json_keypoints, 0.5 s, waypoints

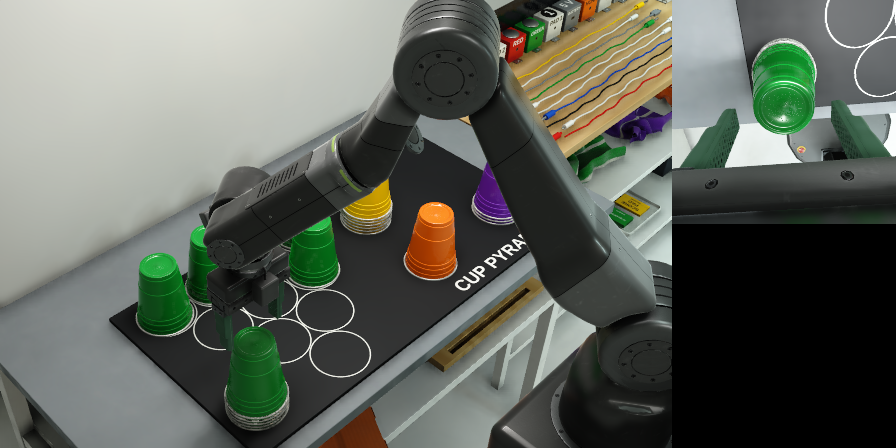R 508 246 188, 0 0 -100, 0 -100 0, 80. Base. Camera -198 806 1143, 53 -55 -65, -70 -71 2
{"arm": {"points": [508.4, 245.5, 308.0, 508.3, 295.6, 188.0, 508.6, 195.4, 188.0]}, "base": [0.0, 0.0, 0.000]}

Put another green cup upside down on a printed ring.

{"arm": {"points": [505.8, 246.5, 257.3, 505.3, 295.1, 137.3, 505.5, 197.9, 137.3]}}
